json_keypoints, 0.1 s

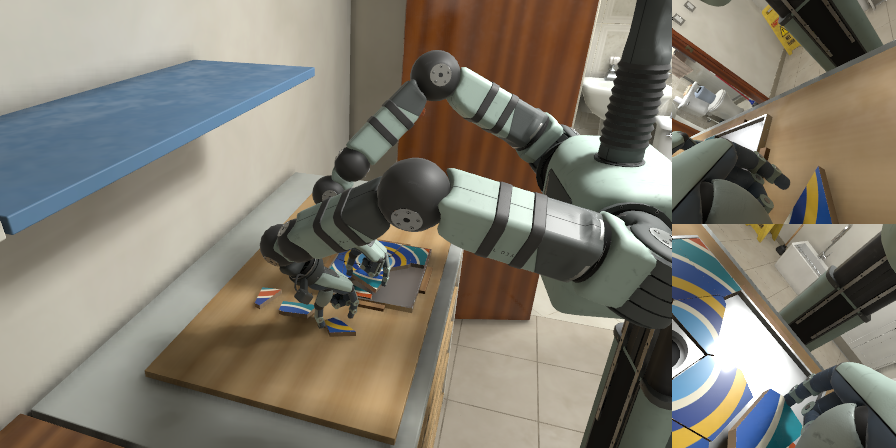R 439 -120 51, 11 -4 -99, -98 18 -12, 43, tips 14 2 105, 12 77 105, 6 38 53, -9 36 47. L 482 21 45, 0 0 -100, 81 58 0, 32, tips 12 -8 105, 12 -70 105, 5 -37 63, -8 -34 56. Base. Camera 370 782 639, 13 -88 -46, -99 -15 0
{"right": {"points": [425.1, -115.2, 169.9, 469.4, -125.4, 54.5, 408.0, -113.9, 47.0], "thumb": [13.7, 1.9, 104.7], "index": [12.2, 77.2, 105.4], "middle": [5.5, 37.8, 52.7], "ring": [-9.1, 35.7, 47.3]}, "left": {"points": [482.6, 21.1, 164.6, 503.5, 36.5, 44.6, 461.3, 6.2, 44.7], "thumb": [12.4, -8.5, 104.6], "index": [12.5, -69.6, 105.3], "middle": [5.3, -36.5, 62.7], "ring": [-8.4, -33.8, 56.0]}, "base": [0.0, 0.0, 0.000]}

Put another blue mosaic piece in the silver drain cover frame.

{"right": {"points": [424.7, -114.4, 164.1, 462.4, -123.3, 48.1, 415.8, -115.2, 42.1], "thumb": [14.5, 17.0, 104.6], "index": [13.5, 62.9, 106.4], "middle": [5.5, 37.8, 52.6], "ring": [-9.1, 35.8, 47.3]}, "left": {"points": [482.8, 21.1, 164.6, 503.7, 36.7, 44.6, 461.3, 6.3, 44.6], "thumb": [12.3, -8.3, 104.5], "index": [13.2, -70.2, 105.3], "middle": [5.3, -36.4, 63.1], "ring": [-8.4, -33.8, 56.3]}, "base": [0.0, 0.1, 0.000]}
